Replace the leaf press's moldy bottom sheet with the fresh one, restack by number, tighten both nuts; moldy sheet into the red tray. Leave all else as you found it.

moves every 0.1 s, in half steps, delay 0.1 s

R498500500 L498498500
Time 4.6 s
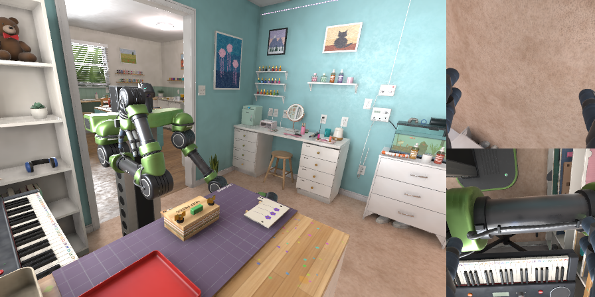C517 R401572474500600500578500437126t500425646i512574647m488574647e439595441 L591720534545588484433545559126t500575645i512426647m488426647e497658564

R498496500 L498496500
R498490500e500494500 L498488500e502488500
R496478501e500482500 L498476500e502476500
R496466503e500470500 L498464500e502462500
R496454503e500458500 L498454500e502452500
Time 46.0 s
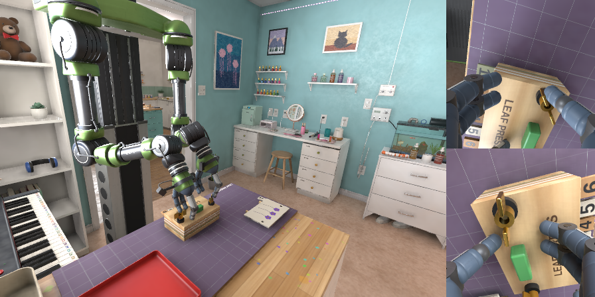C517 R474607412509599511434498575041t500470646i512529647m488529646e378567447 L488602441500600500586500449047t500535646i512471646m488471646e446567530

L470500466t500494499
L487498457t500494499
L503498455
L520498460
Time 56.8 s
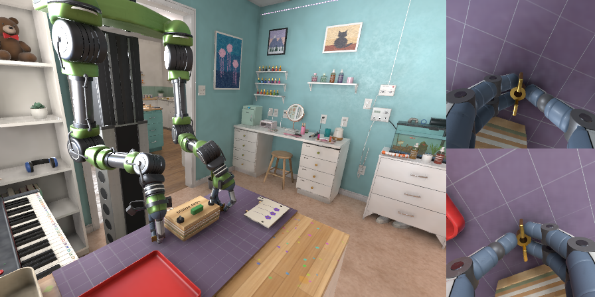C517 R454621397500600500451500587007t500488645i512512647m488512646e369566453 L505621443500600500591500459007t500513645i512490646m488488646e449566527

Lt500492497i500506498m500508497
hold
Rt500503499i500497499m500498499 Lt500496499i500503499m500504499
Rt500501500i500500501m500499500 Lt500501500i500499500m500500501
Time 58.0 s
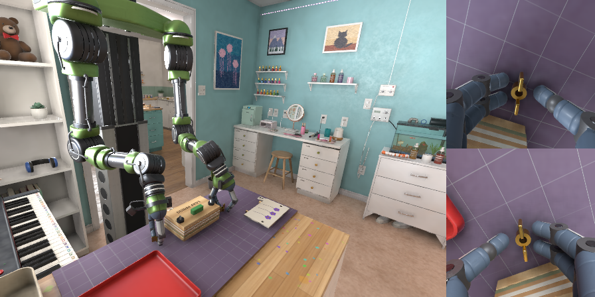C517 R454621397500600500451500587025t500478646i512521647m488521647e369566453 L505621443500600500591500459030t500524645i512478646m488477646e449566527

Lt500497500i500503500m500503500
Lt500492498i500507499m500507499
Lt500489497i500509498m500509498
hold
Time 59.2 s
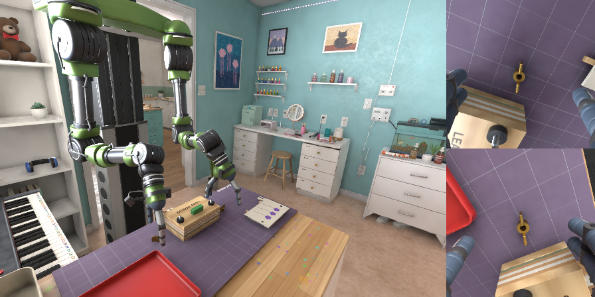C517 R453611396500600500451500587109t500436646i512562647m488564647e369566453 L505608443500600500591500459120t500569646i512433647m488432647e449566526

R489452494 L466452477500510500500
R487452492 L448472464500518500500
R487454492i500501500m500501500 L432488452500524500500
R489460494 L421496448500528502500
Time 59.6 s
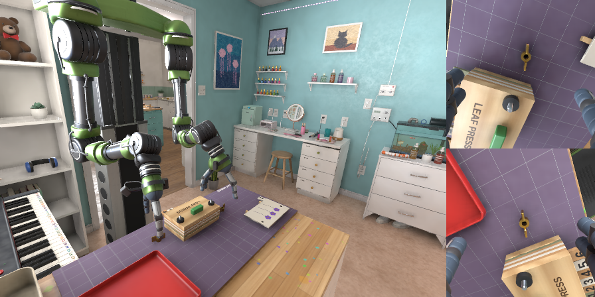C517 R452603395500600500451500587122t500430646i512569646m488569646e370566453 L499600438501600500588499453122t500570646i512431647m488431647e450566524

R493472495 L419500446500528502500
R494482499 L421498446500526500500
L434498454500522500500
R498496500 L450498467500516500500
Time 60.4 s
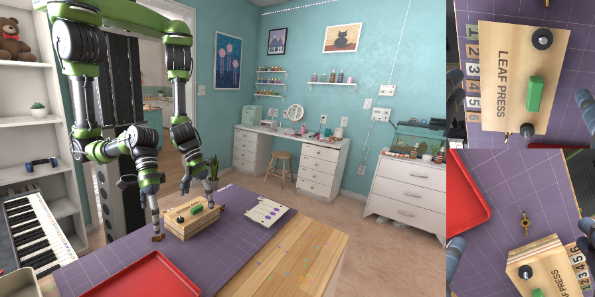C517 R450598394500600500451500587123t500430646i512570646m488570646e371566453 L481600425501600500576500435122t500570646i512431647m488431647e448565518

hold
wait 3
R501498504
hold
hold
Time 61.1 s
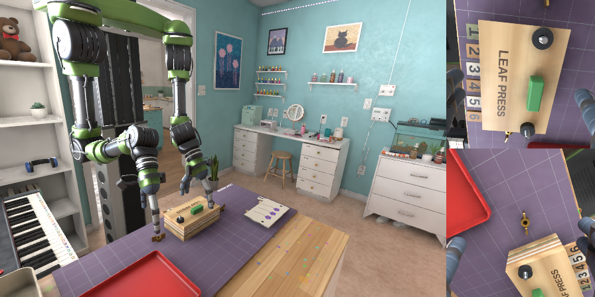C517 R450598394500600500451500587123t500430646i512570646m488570646e371566453 L481600425500600500576500435122t500570646i512431647m488431647e448565518

hold
L498506502
L498514502
L498528502
L500540502
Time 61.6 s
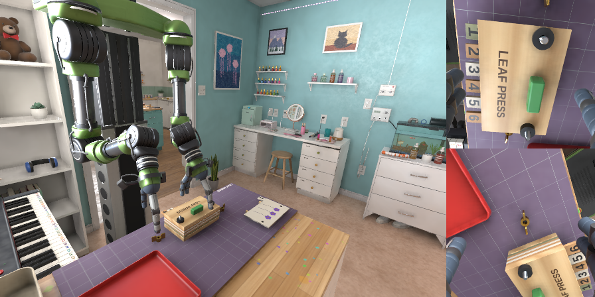C517 R451598394500600500451500587123t500430646i512570646m488570646e371566453 L481601425500600500576500435122t500570646i512431647m488431647e448565518

L501548504500500502500
L499550504
L499542504
L498532502
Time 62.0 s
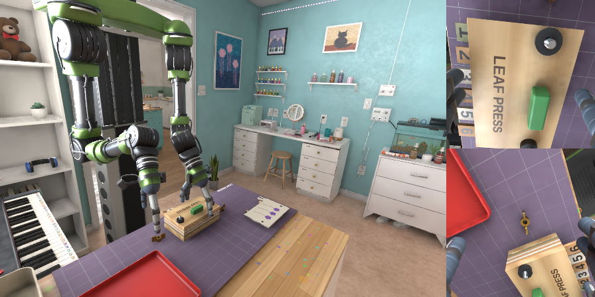C517 R451598394500600500451500587123t500430646i512570646m488570646e371566453 L481609425500600500576500435122t500570646i512431647m488431647e448565519

L498522502
L498514502
hold
hold
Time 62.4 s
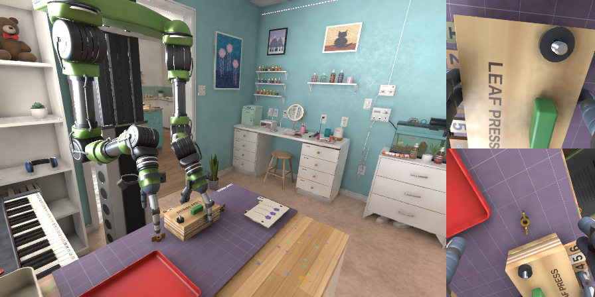C517 R451598394500600500451500587123t500430646i512570646m488570646e371566453 L481614425499600500576501435122t500570646i512431647m488431647e448565520

L500500502
Lt500495500i500504500m500504500
hold
Lt500495500i500505500m500505500
Lt500495500i500505500m500505500
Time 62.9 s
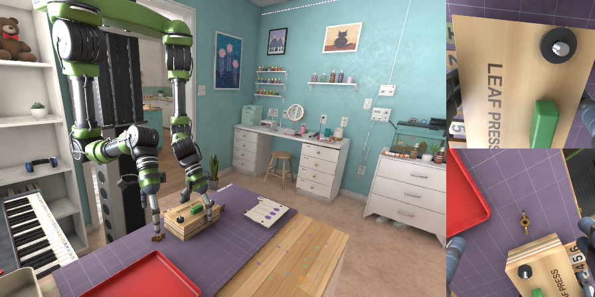C517 R451598394500600500451500587123t500430646i512570646m488570646e371566453 L481614425499600500576501435114t500565646i512434647m488434647e448565520

Lt500501500i500505500m500505500
Li500505500m500505500
Li500506500m500506500
Li500506500m500506500
Li500506500m500506500
Lt500495501i500504501m500504501
Lt500486502i500510502m500510502
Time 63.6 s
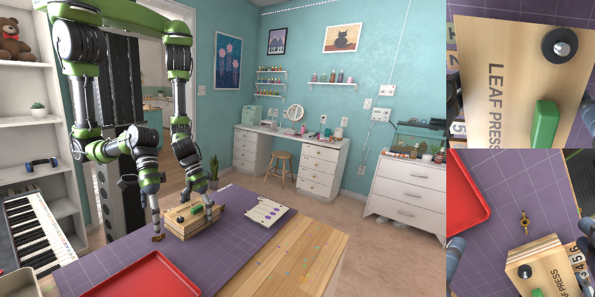C517 R451598394500600500451500587123t500430646i512570646m488570646e371566453 L481614425499600500576501435111t500567645i512439646m488439646e448565520

Lt500475503i500518503m500518503
Lt500470502i500526502m500526502
hold
L498498502t500471501i500528501m500528501
L498496502496500501500
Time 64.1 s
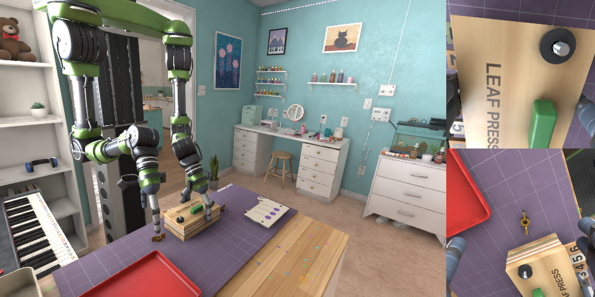C517 R451598394500600500451500587123t500430646i512570646m488570646e371566453 L481614425499600501576501435104t500561646i512440647m488440647e448565520

L498490502
L500482502494500503500
L500470502
L500460502
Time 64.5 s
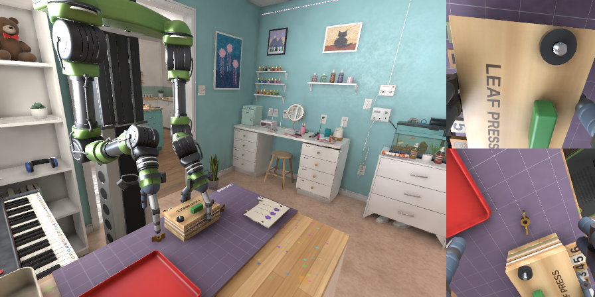C517 R451598394500600500451500587123t500430646i512570646m488570646e371566453 L481612425498600499576501435104t500561646i512440647m488440647e448566520

L498452502
L498448502
L498454502
L500466502
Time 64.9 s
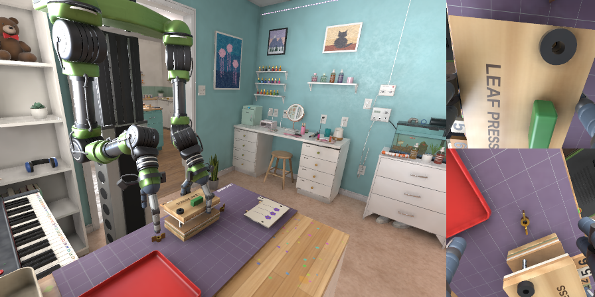C517 R451598394500600500451500587123t500430646i512570646m488570646e371566453 L481605425498600498576500435104t500561646i512440647m488440647e448565520

L500478502
hold
hold
L498498502
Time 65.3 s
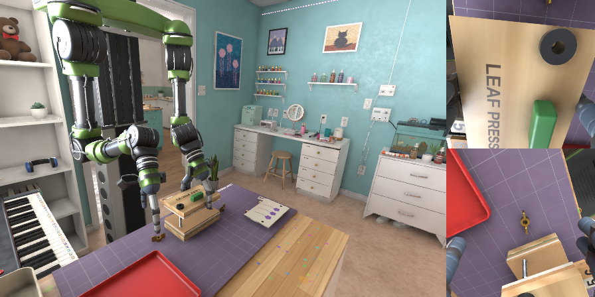C517 R451598394500600500451500587123t500430646i512570646m488570646e371566453 L481601425498600498576501435104t500561646i512440647m488440647e448565519

L498498502
hold
L501498506
L506498513
L514498526498496500500
L525498543498494500500
R501498504 L538496563498490500500
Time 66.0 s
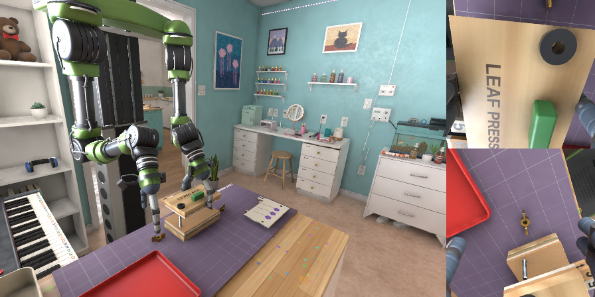C517 R451598394500600500451500587123t500430646i512570646m488570646e371566453 L482601427498600498576500435104t500561646i512440647m488440647e448566520

R501498506 L549496581500488500500
R508500511500496500500 L557498596500486500500
R519502521500490500500 L562498602500484500500
R534504533500482500500 L563498606500484500500
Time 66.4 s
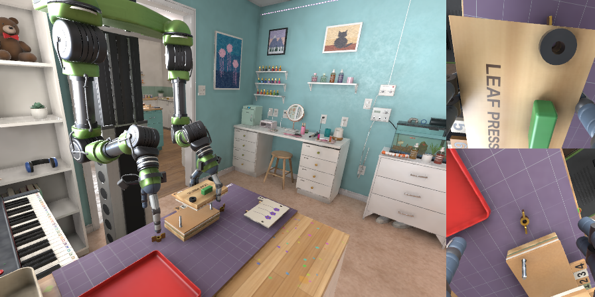C517 R451598394500600500450500587123t500430646i512570646m488570646e371566453 L489601439497600497580500440104t500561646i512440647m488440647e447567529

R547508543500476500500 L565498605502484500500
R554510550500472500500 L563498606502484500500
R559510554500470500500 L563498604502484500500
R557510554500470500500 L560500600500484500500
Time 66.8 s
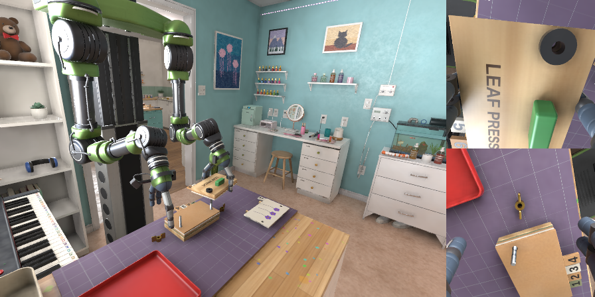C517 R458600401500600500440500580123t500430646i512570646m488570646e372567450 L500601457497600497586501448104t500561646i512440647m488440647e443567539

R554508550500472500500 L557506594500486500500
R545508544502476500500 L547518582500488500500
R531506532502484498500 L538532563500490500500
R519504519502490498500 L525544545
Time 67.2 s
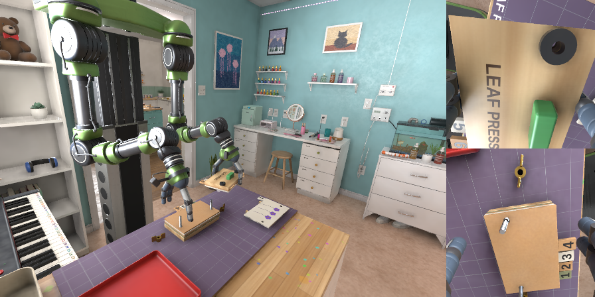C517 R468601410499600500427500569123t500430646i512570646m488570646e376567448 L510602474497600497590501456104t500561646i512440647m488440647e438567544

R507500509 L514552524502496498500
L504554512502498498500
L501554504
L498546502
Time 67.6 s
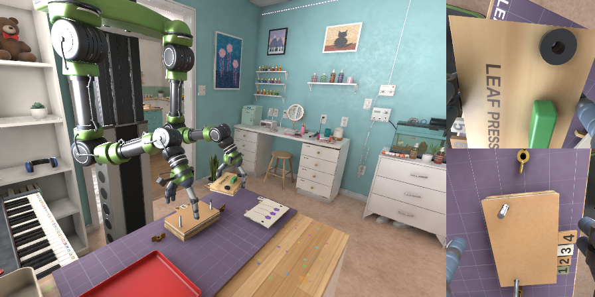C517 R470602412500600500424500565123t500430646i512570646m488570646e376567447 L514611480497600497591501459104t500561646i512440647m488440647e435567545

L498532502
L498518502
hold
hold
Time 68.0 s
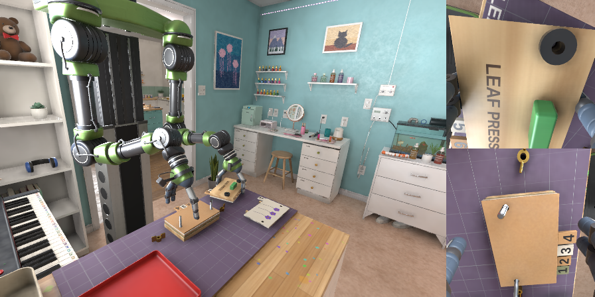C517 R470602412500600500424500565123t500430646i512570646m488570646e376567447 L514618480498600497591501459104t500561646i512440647m488440647e434566546

L498498500
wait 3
R498506500
R498514500
R498532500
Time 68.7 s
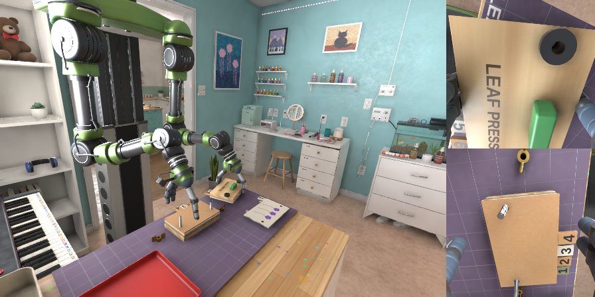C517 R470602412500600500424500565123t500430646i512570646m488570646e376567448 L514619480498600497591501459104t500561646i512440647m488440647e434566546

R498546500498500500500
R498554500
R498556500
R498548500
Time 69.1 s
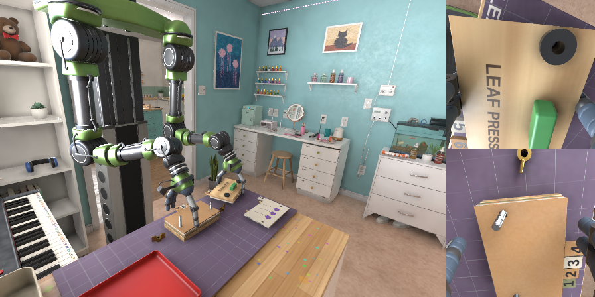C517 R470610412500600500424500565123t500430646i512570646m488570646e375567448 L514619480498600497591501459104t500561646i512440647m488440647e434566546

R496538501
R498526500
R498516500
R498508500
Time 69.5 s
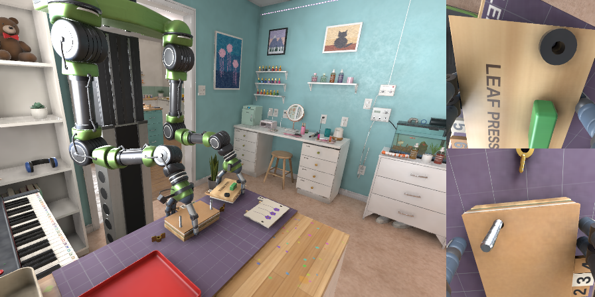C517 R470617412500600500424500565123t500430646i512570646m488570646e374567448 L514619480498600497591501459104t500561646i512440647m488440647e434566546

hold
R498500502
Rt500504500i500495500m500495500
Rt500505500i500494500m500494500
Rt500505500m500494500
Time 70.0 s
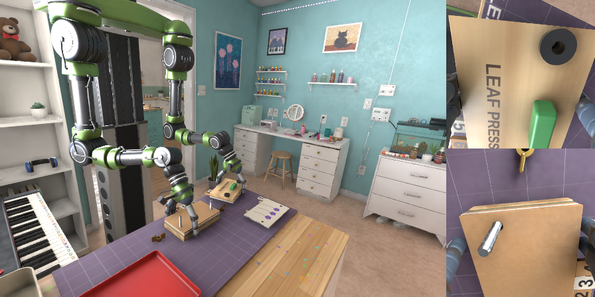C517 R470618412500600500424500565121t500430646i512569646m488569646e374567448 L514619480498600497591501459104t500561646i512440647m488440647e434566546

Rt500505500i500495500m500495500
Rt500505500i500495500m500494500
Rt500505500i500499500m500499500
Rt500499500i500499501m500499501
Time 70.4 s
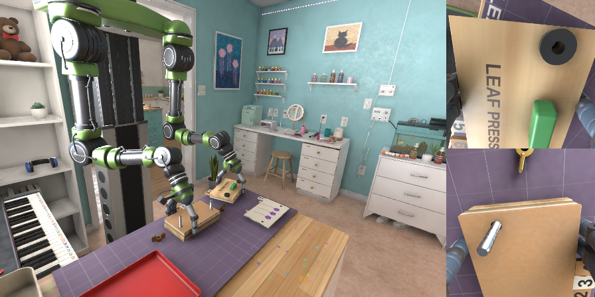C517 R470618412500600500424500565108t500437646i512563646m488563646e374567448 L514619480498600497591501459104t500561646i512440647m488440647e434566546

Rt500510502i500490502m500490502
Rt500522502i500480502m500480502
Rt500531500i500474501m500474501
hold
R498496500502500498500t500530499i500474501m500474501
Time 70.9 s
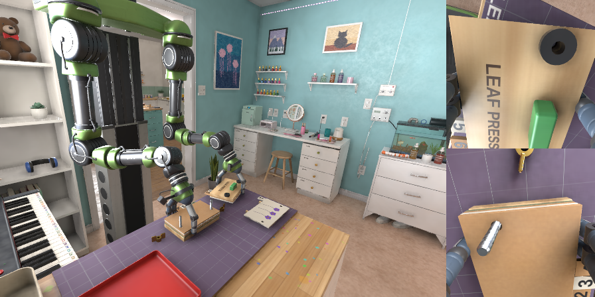C517 R470618412500600500424500565103t500441646i512561647m488561646e374567448 L514619480498600497591501459104t500561646i512440647m488440647e434566546

R498492500504500497500t500529500
R498486500505500495500
R498478500505500495500
R498468500
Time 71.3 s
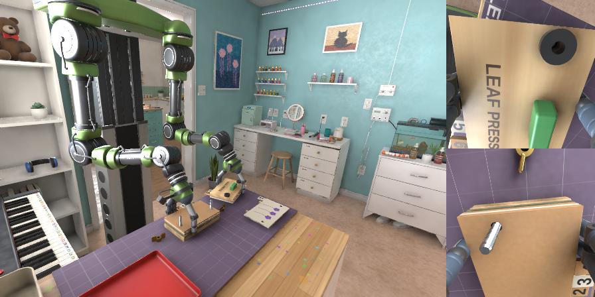C517 R470616412501600502424500565103t500441646i512561647m488561647e374567448 L514619480498600497591501459104t500561646i512440647m488440647e434566546

R498460500
R498454500
R498450500
R498450500
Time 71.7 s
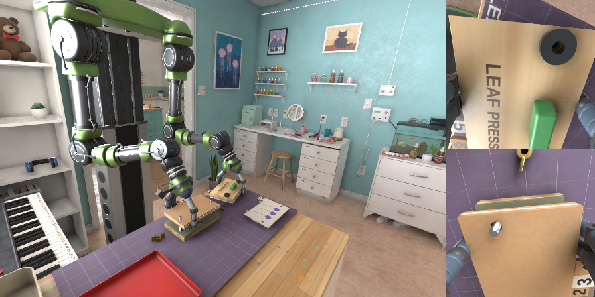C517 R470610412503600503424500565103t500441646i512561647m488561647e374567449 L514619480498600497591501459104t500561646i512440647m488440647e434566546

R498454500
R498464502
R498474502
R498486502
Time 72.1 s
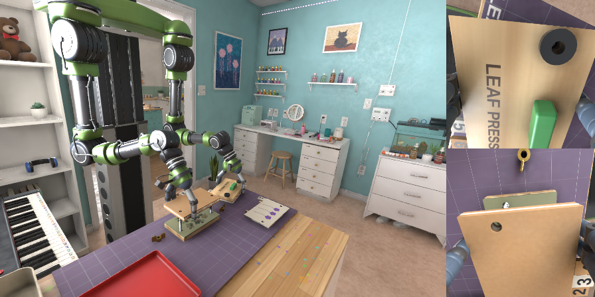C517 R470603412503600503424500565103t500441646i512561647m488561647e375567448 L514619480498600497591501459104t500561646i512440647m488440647e434566546

hold
hold
hold
R502498498
R509498493
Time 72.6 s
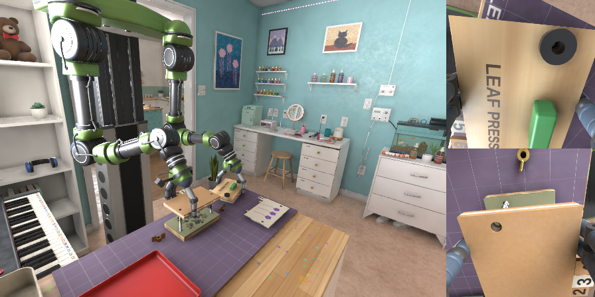C517 R470601412502600503424500565103t500441646i512561647m488561647e376567448 L514619480498600497591501459104t500561646i512440647m488440647e434566546

R522498488
R539498488
R559498489
R580498492
